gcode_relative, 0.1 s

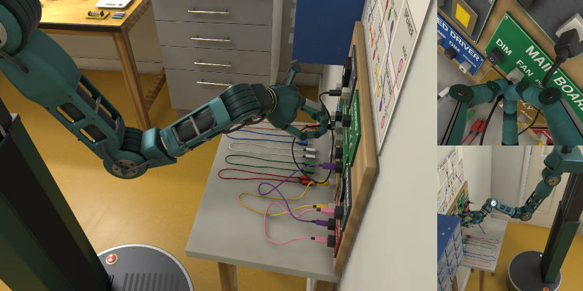R 635 115 175, 85 4 -52, 10 -99 9, 0, tips 0 -12 152, 0 0 146, -11 6 152. Camera 447 -539 746, -6 72 -69, 100 3 -6

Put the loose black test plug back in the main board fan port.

G91 G1 X1.6 Y-0.3 Z-0.3 A0.0 B0.0 C0.0 S0.7
